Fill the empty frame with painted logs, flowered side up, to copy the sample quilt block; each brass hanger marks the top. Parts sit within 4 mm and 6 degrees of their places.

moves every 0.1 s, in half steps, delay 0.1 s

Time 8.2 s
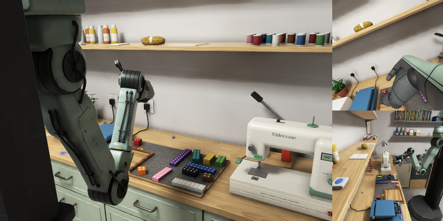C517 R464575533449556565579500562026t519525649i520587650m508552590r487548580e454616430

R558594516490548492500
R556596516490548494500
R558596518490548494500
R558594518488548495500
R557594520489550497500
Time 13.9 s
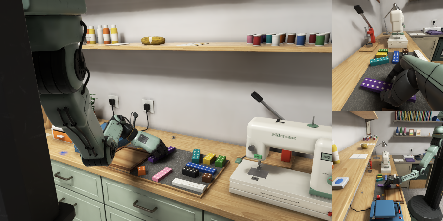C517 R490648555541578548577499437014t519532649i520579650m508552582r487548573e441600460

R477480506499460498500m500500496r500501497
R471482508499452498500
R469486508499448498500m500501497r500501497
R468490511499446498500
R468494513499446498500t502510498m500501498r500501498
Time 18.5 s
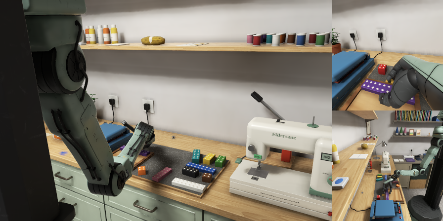C517 R457646568449578536551493586026t519525649i519588651m508552588r487549579e452613437

R575476455495502497500m500501501
R593484446495500497500
R602490440495500497500
R605496437495502497500
R609498434495502495500
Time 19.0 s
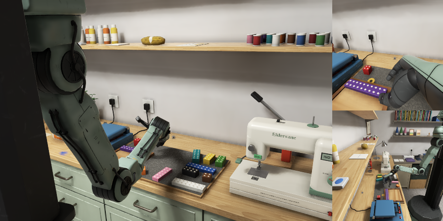C517 R478640556451580535552495585026t520525649i519588651m508552589r487549579e458614432

R609498434495502495500
R609502436495502497500
R609504436495500497500
R609504436495500495500
R607506437495502495500
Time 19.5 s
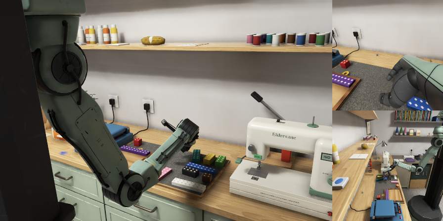C517 R508641537454583532553496585026t520525649i519588651m508552589r487549579e467614427

R604508440495502495500
R597508444495502495500
R582510451
R564510460497502497500
R545510474497502497500
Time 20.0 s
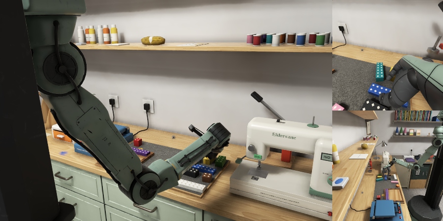C517 R535643521457585530554498584026t519525649i519588651m508552589r487549579e479610425

R528510482
R514506492
hold
hold
hold
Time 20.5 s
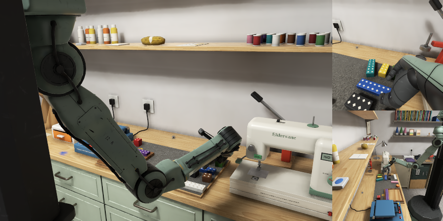C517 R542645517459586529555498584026t519525649i519588651m508552589r487549579e483609424

R491512504
R484522508t500502500i500498500
R486526508
R489524505i501496500
R493518504t500504500i501493500
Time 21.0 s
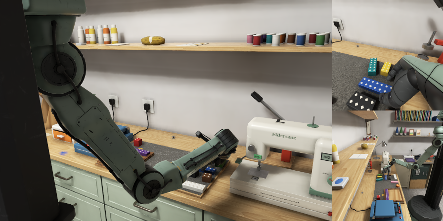C517 R540649518459586529555498584024t520526649i519587651m508552589r487549579e481610424

R496512501t500505500i501492500
Ri501493500
R500502500t500504500
Rt500502500i500495499
Rt500506499i500492498m500500498r500500499
Rt500510498i501489497m500500496r500500496
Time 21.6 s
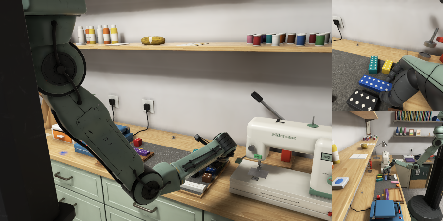C517 R539651519459586529555498584017t520530649i521579651m508552589r487549579e480610424

Rt501511497i502489497
R500498500t501512497i502488497m500500496r500500496
R498486501498502501500m500500496r500500497
R494472502m500500496r500500497
R473462507500510500500m500500496r500501497
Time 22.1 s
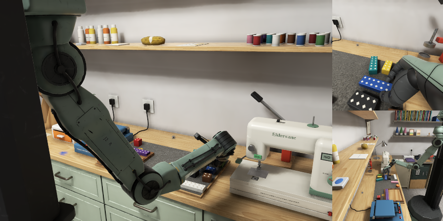C517 R539649519459587529556499583015t520531649i521578650m508553583r487549574e480610424

R446460514500522500500
R417466522498532501500t501511498m500500496r500501497
R398474529498538501500
R392482530499540502500m500500497r500501497
R396486529499538502500m500501498
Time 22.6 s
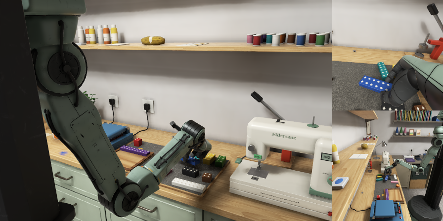C517 R520641525468587538576500565015t520531649i521578650m508553578r487550570e464617420

R400490528499538502500
R404492529501536502500m500501499r500501499
R404494529501536502500
R404496527499536504500
R406498527499534504500
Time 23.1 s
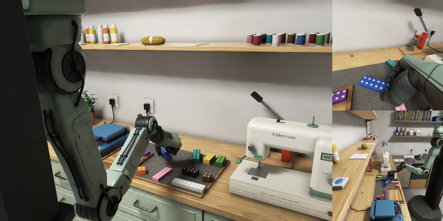C517 R493638533482587546594501534016t520531649i521578650m508554576r487552567e449620416

R406498529499534502500
R402500530499536502500
R400502530499538504500
R393504532499542504500
R382506537499546504500
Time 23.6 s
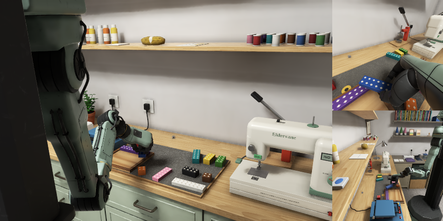C517 R467638541497586550600504499016t520531649i521578650m508554576r487552567e441618426

R380508538499544504500
R391508535499540504500
R405510531497536505500
R416512526497532505500
R429514523499526502500
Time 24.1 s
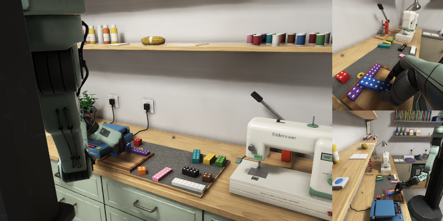C517 R438640550515586548592506461016t520531649i521578650m508554576r487552567e425607448

R450514515499518502500
R471514508499512502500
R488508503
R498500501501500502500
hold
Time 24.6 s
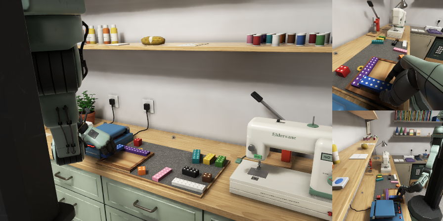C517 R428644553521586546586506449016t520531649i521578650m508554576r487552567e417597459

hold
R502512499504498501500
R504524499506498500500
R504518499504500499500
R502508501
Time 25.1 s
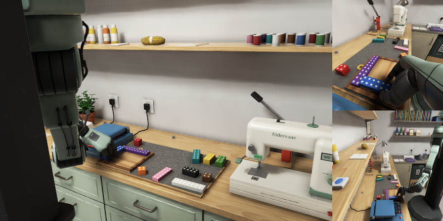C517 R428647553520585548586508450016t520531649i521578650m508554576r487552567e418599457

R501504502
R501504502
R501506502
R500512500t501509498i501491498
R498508501t501503499i501497499
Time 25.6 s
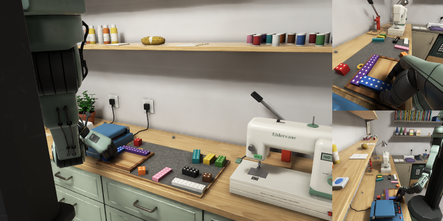C517 R429648554521585548586508450016t519531649i521578650m508554576r487552567e418598458

R494504502t500499500i500501500
R494500502
Rt500499500i500501500
Rt500499500
Rt500497500i499503500
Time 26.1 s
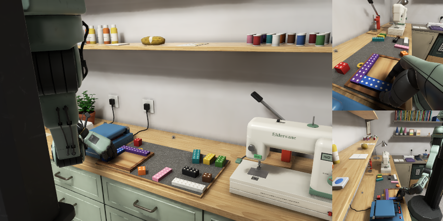C517 R428649554521585548586508450019t520529649i521580650m508554576r487552567e417598458

Rt500494500i499507500m500499504r500499503
Ri499507500m500500507r500499506
Rt500498500m500500507r500499506
Rt500501500m500500507r500499507
R500494500m500499506r500499506
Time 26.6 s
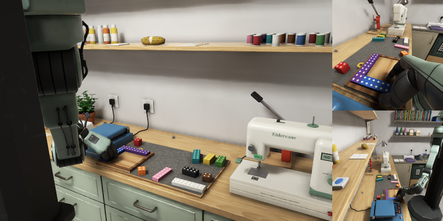C517 R428649554521585548586508450028t519524649i520587650m508554583r487550573e417598458

R500482500r500498505
R509472496500496500500m500500503
R526472483502488499500m500500502
R542478470501482498500r500500501
R554484463501476498500
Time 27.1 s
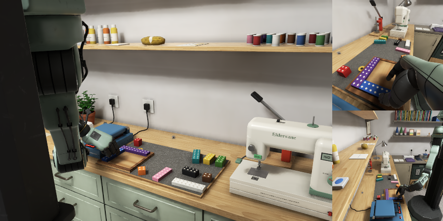C517 R431644551518585550589508455026t520525649i520588650m508552589r487548579e419601454

R560490459501472498500
R563492457501472498500
R568494453503470495500
R579496446503466495500
R584498443503462497500
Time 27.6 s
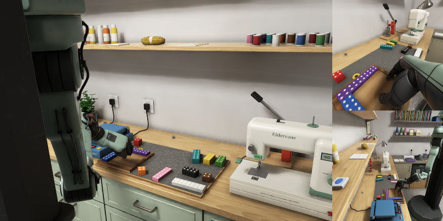C517 R448641540505584554598506481026t520525649i520588650m508552589r487548580e431615433

R586498442505460497500
R584500443505462497500
R579500446505466497500
R570500453505468497500
R565502456503470497500
